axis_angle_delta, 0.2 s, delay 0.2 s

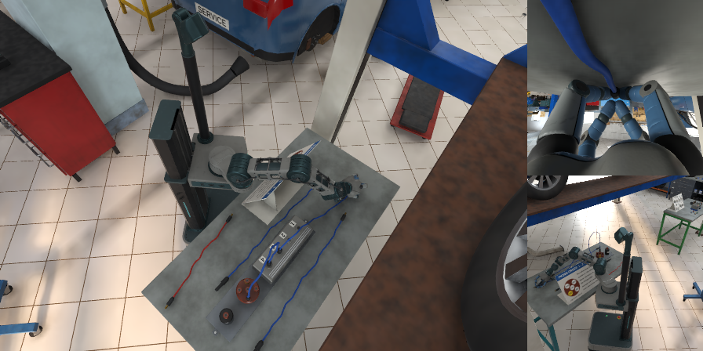R 787 -9 17, 61 50 -61, -12 82 56, 10, tips 0 -20 155, 20 0 156, 0 9 150, -8 0 149. Base. Camera 264 -809 1363, 1 52 -86, 100 6 4

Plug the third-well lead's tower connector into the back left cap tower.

position: -1.9 -0.1 1.5; rotation: 0.44 0.43 -0.79 1.3; gripper: 0.0; thumb: 0.0 2.2 -1.2; index: -3.6 0.0 -2.6; middle: 0.0 -2.2 -1.6; ring: 2.1 0.0 -1.6
base: 0.0 0.0 0.0
